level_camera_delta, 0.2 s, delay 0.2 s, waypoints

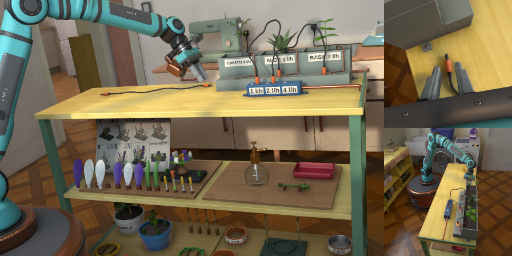R -6 347 1685, 43 87 -25, -49 0 -87, 26. Camera 1154, -4 31 95, 99 14 0

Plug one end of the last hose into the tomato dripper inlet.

R502522500500504499500
